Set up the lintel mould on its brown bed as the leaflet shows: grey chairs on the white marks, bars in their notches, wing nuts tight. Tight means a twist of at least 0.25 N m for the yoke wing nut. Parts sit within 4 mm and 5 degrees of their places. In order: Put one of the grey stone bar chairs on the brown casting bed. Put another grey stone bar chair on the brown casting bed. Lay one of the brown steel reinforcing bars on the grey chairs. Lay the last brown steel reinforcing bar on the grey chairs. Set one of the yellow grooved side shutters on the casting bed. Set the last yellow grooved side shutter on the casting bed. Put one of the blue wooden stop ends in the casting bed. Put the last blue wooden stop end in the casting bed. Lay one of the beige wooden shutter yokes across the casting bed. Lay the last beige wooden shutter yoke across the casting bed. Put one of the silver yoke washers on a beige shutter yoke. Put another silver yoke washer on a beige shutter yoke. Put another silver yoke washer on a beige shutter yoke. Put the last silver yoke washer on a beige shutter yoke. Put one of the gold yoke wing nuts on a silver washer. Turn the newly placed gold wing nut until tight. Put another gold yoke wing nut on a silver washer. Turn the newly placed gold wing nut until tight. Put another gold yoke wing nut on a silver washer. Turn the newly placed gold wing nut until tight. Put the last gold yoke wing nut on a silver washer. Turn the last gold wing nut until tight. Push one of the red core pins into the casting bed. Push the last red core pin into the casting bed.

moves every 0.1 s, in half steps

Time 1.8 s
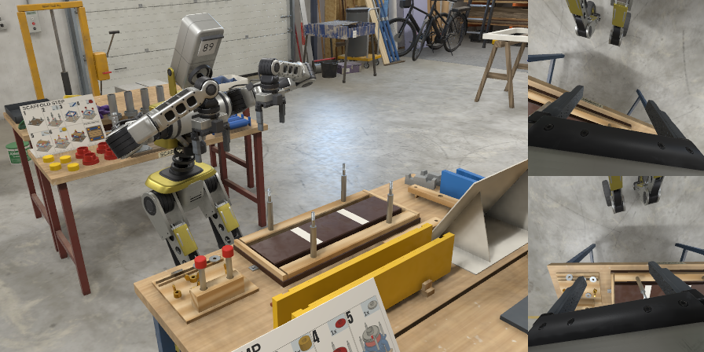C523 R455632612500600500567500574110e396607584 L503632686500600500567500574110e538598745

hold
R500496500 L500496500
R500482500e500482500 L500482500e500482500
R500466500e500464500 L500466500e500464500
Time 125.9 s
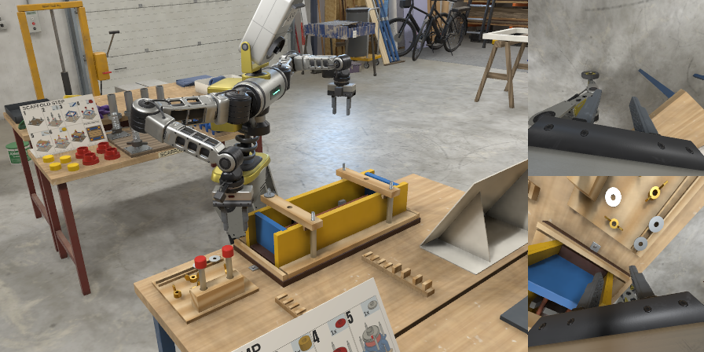C523 R470674564501600500401501512047e411591593 L579645760500600500588500452050e527596810

R420582485500508500500e486504524
R430574485500508500500e490510516
R446556489e494506508
R466536492498502502500e502494496
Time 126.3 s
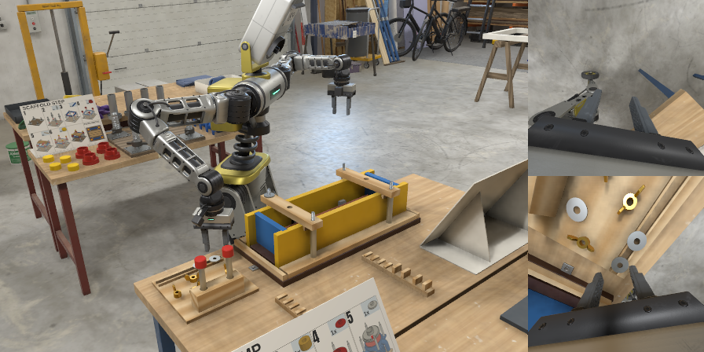C523 R458687562501600500401501516047e409592597 L579644760500600500588499452050e527596810

R482518496498502502500
hold
hold
hold
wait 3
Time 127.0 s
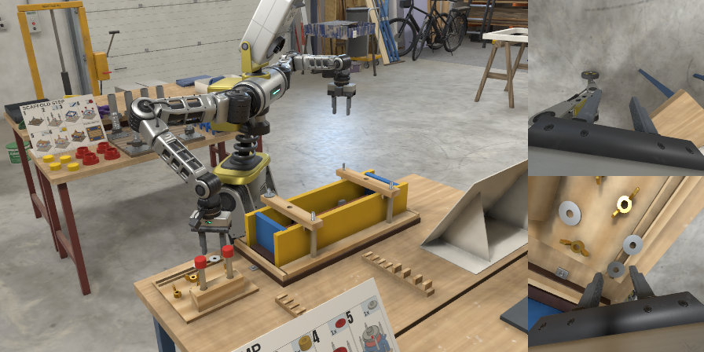C523 R455690561500600499402500517047e409591596 L579645760500600500588500452050e527596810

R500512500
R500522500
R502524500
R502518500
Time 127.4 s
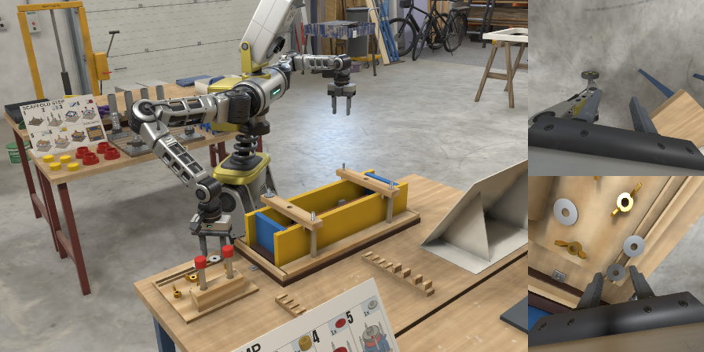C523 R455693561500600499402500517047e410593594 L579645760500600500588500452050e527596810

R500510500
hold
hold
R500500500500500500460
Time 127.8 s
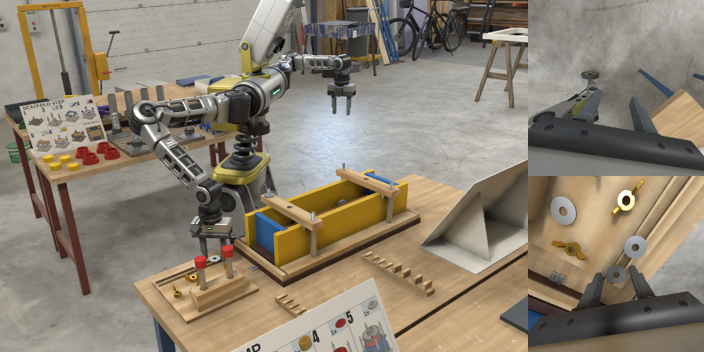C523 R456695561500600499402500517046e411593594 L579645760500600500588500452050e527596810

R500500500500500500460
R500502500500500500467
hold
R500492500
R500474500
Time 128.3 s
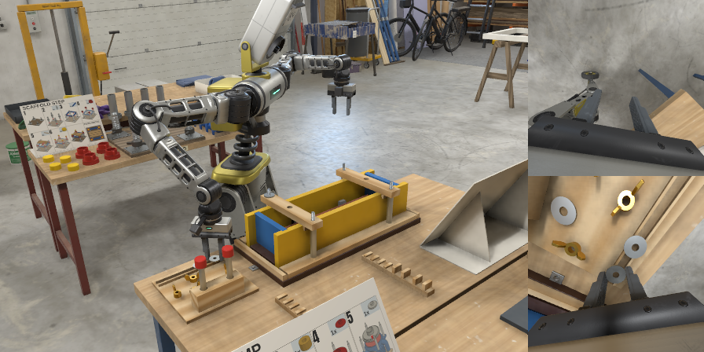C523 R456694561500600499402500517033e410593594 L579645760500600500588500452050e527596810

R510450500
R526428502500498500500e492480518
R550414503500494500500e498484508
R574410507502490500500e510488486
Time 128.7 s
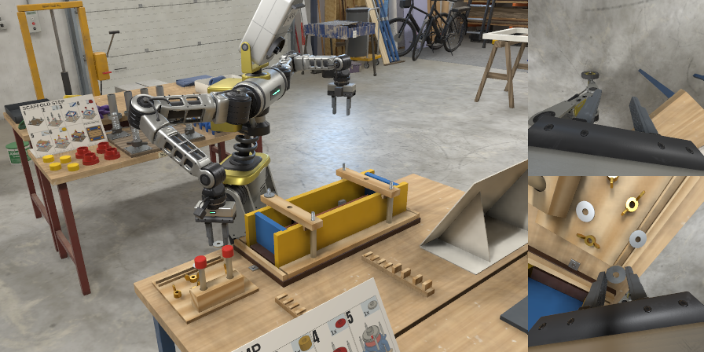C523 R461680561500600499401500515033e409589597 L579645760500600500588499452050e527596810

R592412513502488500500e524494464
R602418519502488500500e531504450
R610432525500488500500e547510433
R618450532500488500500e567520417
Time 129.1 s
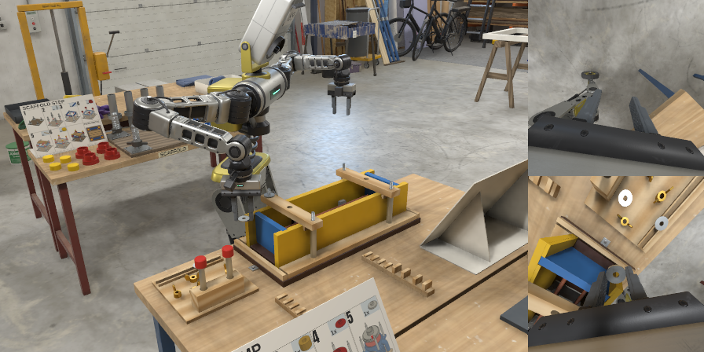C523 R482662565500600499400500507033e416589587 L579645760500600500588500452050e527596810

R623466542500486500500e583526411
R625476550500486498500e599528413
R621486560502486498500
R617490566500486500500
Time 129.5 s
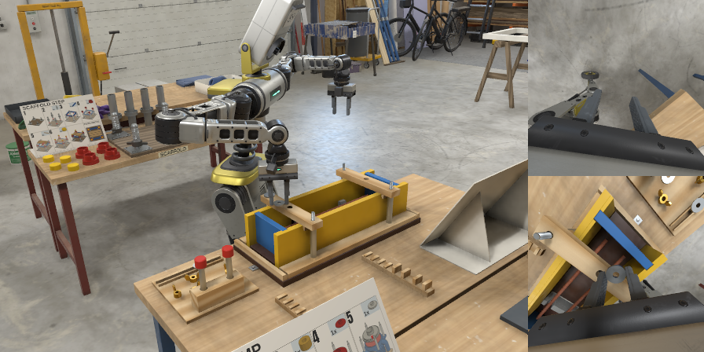C523 R508657575500600500400500496033e437595568 L579645760500600500588499452050e527597810

R611490573500486500500
R607492579500486500500e643528456
R601492585500486498500e650518476
R597492591500486498500
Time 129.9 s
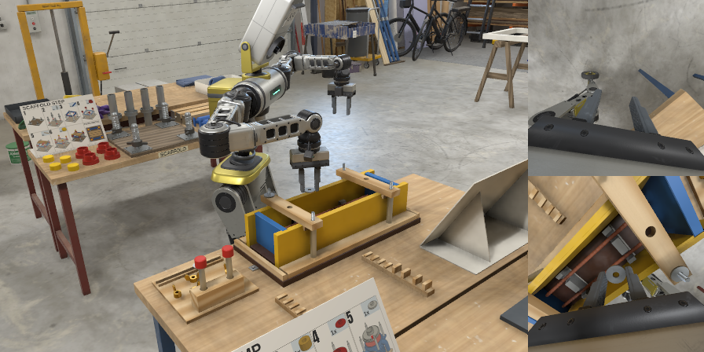C523 R532655592500600499401500486033e468601558 L579644760500600500588500452050e527596810

R591492597500486500500
R585490603502486500500
R577490607502488498500
R572492613500488498500
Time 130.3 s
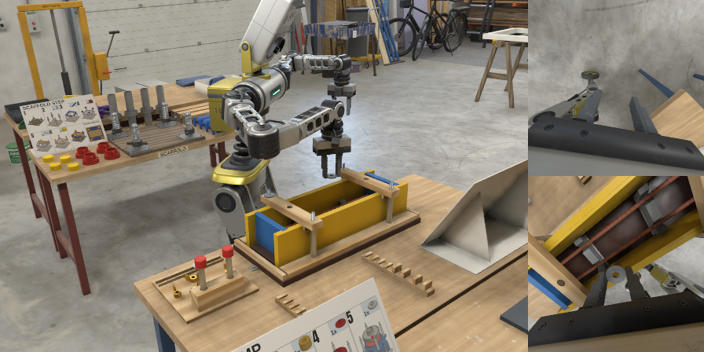C523 R550653613500600500403500477033e500604562 L579645760500600500588500452050e527596810

R564492613500486500500e621498560
R553494611500486500500
R539498593500488498500
R525502568502492498500
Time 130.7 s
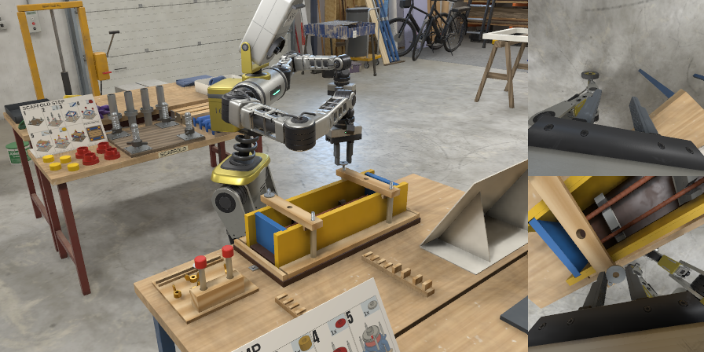C523 R562652636500600499405499467033e523604576 L579645760500600500588500452050e527596810

R513504540
R504504516
hold
hold
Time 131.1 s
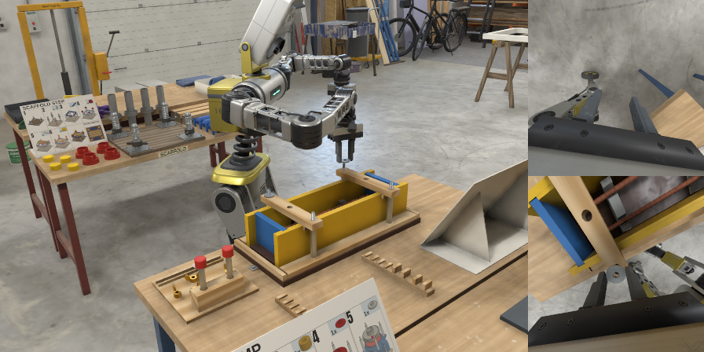C523 R564652641500600500406500466033e527605580 L579645760500600500588500452050e527596810

hold
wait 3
R500504502498498500500
R498510502
R498514502
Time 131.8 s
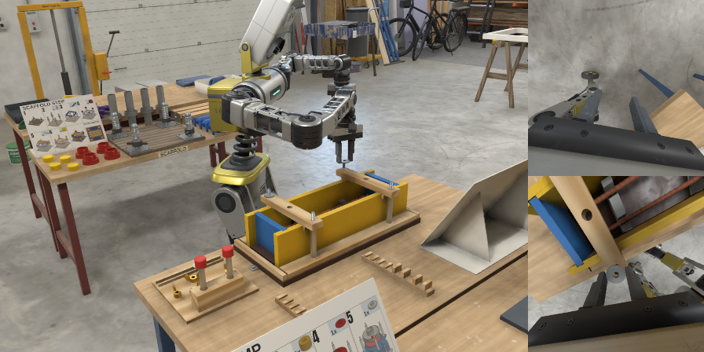C523 R564653642500600499406500465033e527605580 L579645760500600500588500452050e527596810

R498514500498500500500
hold
hold
hold
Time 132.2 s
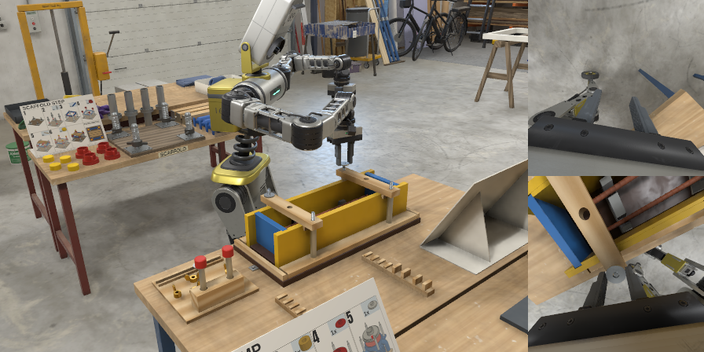C523 R563655642500600498406499465033e527606580 L579645760500600500588500452050e527596810

R500512500
R500522500
R500524500
R500520500
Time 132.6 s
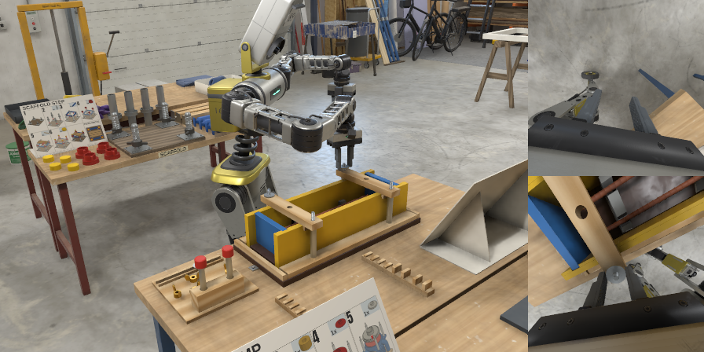C523 R563659642500600498406499465033e527608580 L579645760500600500588500452050e527596810

R500512500
hold
hold
R500500500500500500515
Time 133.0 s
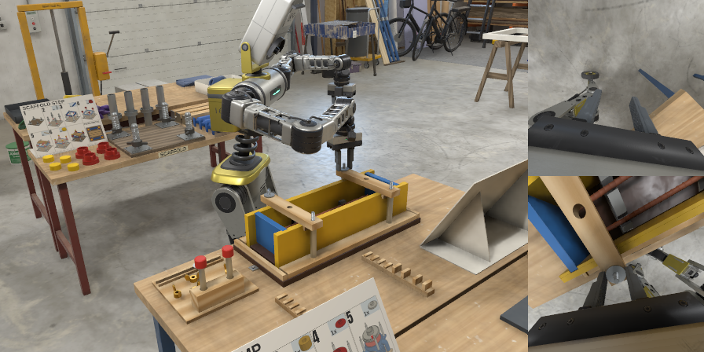C523 R563660642500600498406499465033e527608580 L579645760500600500588500452050e527596810

hold
hold
hold
R500496500
R500480500
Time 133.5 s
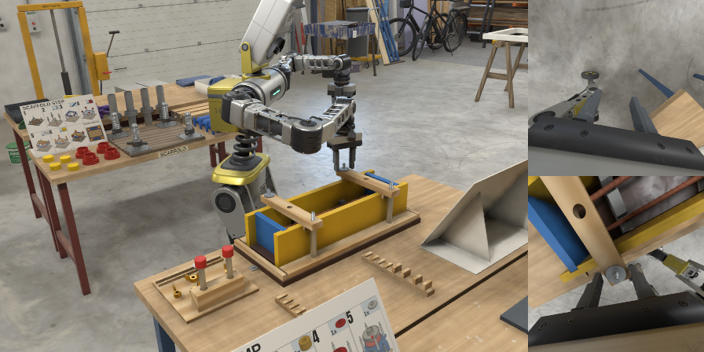C523 R563660642500600498406499465048e527608580 L579645760500600500588500452050e527596810

R498462496
R490448484
R480444468
R463462442
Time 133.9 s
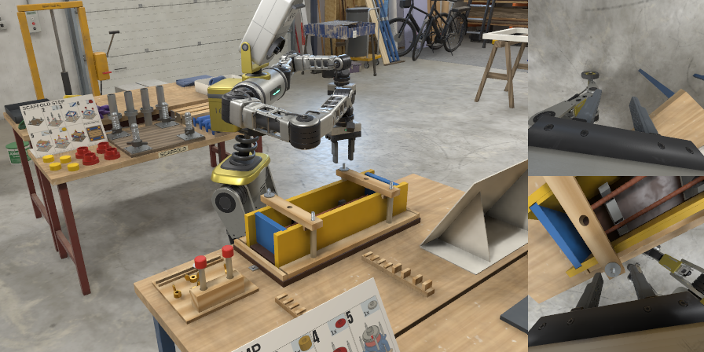C523 R561650638500600498406500465048e525603577 L579645760500600500588500452050e527596810

R447488419
R435506403
R431512397
R427514397
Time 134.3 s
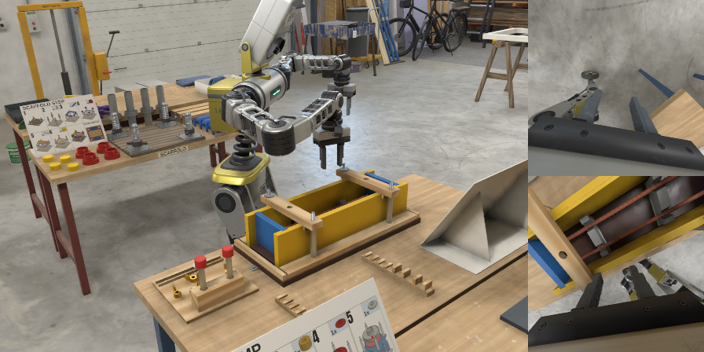C523 R548649619501600498406500465048e503603564 L579645760500600500588500452050e527596810

R425514397
R423514397
R423514399
R419514401
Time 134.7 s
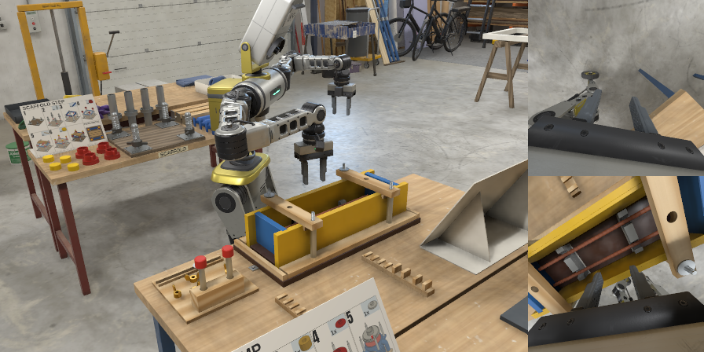C523 R531653597501600499406500465048e471602558 L579645760500600500588500452050e527596810

R417512403
R415512403502500500500
R415514405
R413514407e397478551
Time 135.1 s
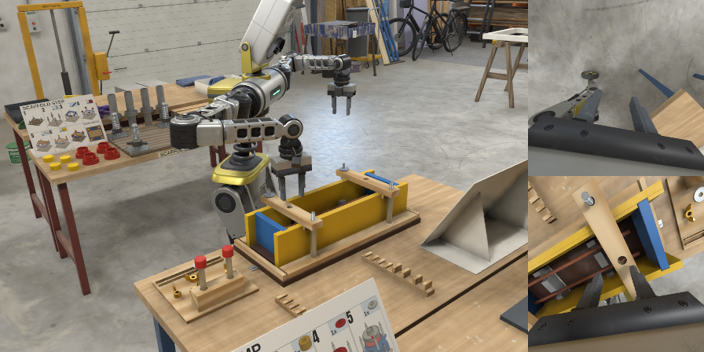C523 R515655579501600500406501465048e441595565 L579645760500600500588500452050e527596810

R411516409
R411524411
R409534413498500502500
R409538417e459488539
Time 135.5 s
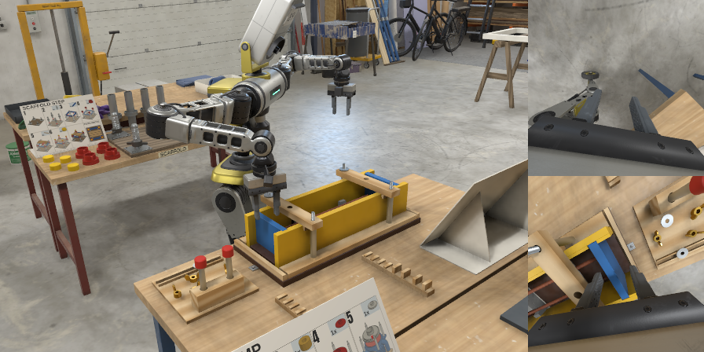C523 R494661557501600500406500465048e425591576 L579645760500600500588500452050e527596810

R409540419e466496532
R409540421500500500500e472500526
R409542423e486500514
R417548433e494502506
